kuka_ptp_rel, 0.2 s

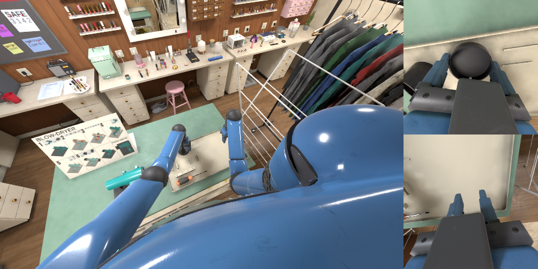R joints 23 7 105 0 -113 -23, 441 -369 122, 0 0 -100, 0 -100 0, 34. L joints -34 40 37 0 -77 13, 545 -98 24, 0 0 -100, -35 -94 0, 80. Torso joints 827. Base. Camera 95 -30 860, 50 -23 -83, -42 -91 0

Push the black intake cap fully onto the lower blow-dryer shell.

R: PTP_REL {A1 -1.57, A2 -0.27, A3 0.62, A4 3.43, A5 -0.60, A6 8.41}
R: GRIP(73.7)
L: PTP_REL {A1 1.12, A2 -3.88, A3 11.99, A4 2.37, A5 -7.21, A6 -0.76}
L: GRIP(70.5)
